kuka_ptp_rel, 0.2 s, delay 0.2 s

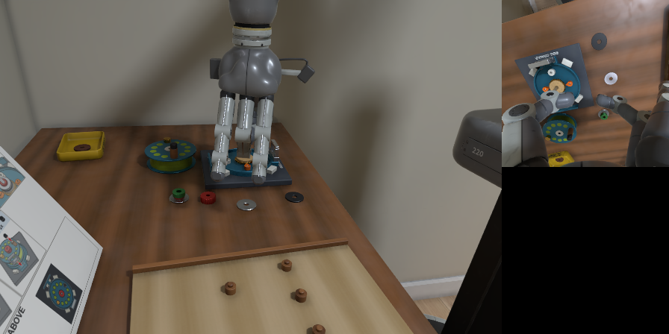R joints 75 30 51 119 -47 54 -84, 449 -245 880, 0 0 -100, 41 91 0, 35, tips 0 -30 158, 30 124 158, 0 28 160, -30 122 160. Torso joints 698. Base. Camera 639 310 1143, -30 -84 -46, -95 32 5

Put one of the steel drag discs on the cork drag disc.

PTP_REL {A1 -6.02, A2 -0.71, A3 -3.84, A4 1.03, A5 2.72, A6 -2.84, A7 19.15}
